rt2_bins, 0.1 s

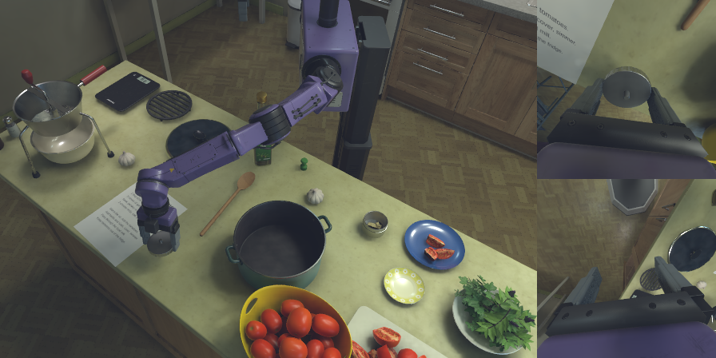R 335 -126 351, 0 0 -100, 0 100 0, 94. L 525 678 80, 4 17 -98, -97 23 0, 78. Base. Camera 208 1346 1116, 2 -66 -75, -100 -3 1

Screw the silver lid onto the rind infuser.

0 128 128 128 128 128 128 0 126 113 135 128 128 131 71 128 128 128
